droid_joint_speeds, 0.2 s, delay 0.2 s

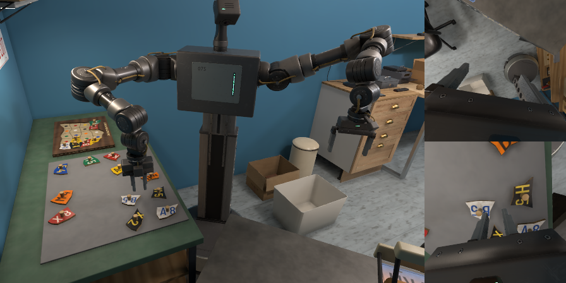R joints 91 31 -110 105 -72 -4 136, 491 -227 66, 0 0 -100, -46 89 0, 30. L joints -12 118 7 120 -70 20 129, 360 522 257, 0 0 -100, 0 -100 0, 110. Torso joints 789. Base. Camera 1286 155 718, -88 -12 -46, -16 99 4

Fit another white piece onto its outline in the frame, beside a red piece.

[-0.14, -0.54, 0.02, -0.64, 0.03, 0.07, -0.07, 0.73, -0.08, -0.04, 0.00, 0.01, 0.04, -0.09, 0.02, 0.00, 0.036, 0.000, 0.000, 0.00]
